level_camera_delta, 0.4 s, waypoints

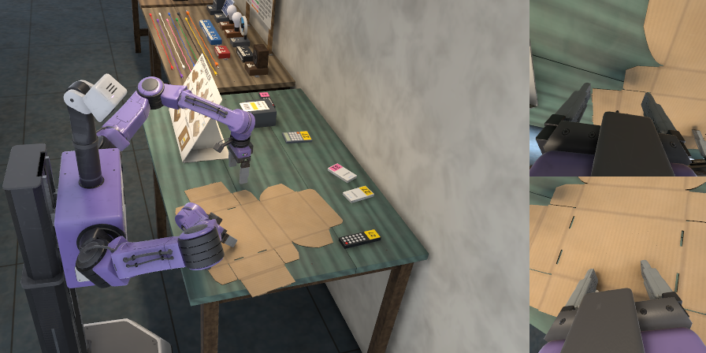R -54 1208 1318, 43 75 50, 76 0 -65, 80. L -17 1145 1593, -1 100 2, 41 2 -91, 94. Base. Camera 1229, 4 59 81, 100 -7 0

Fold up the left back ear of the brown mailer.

R498505491498501502501 L501500500500500500500 B500500500
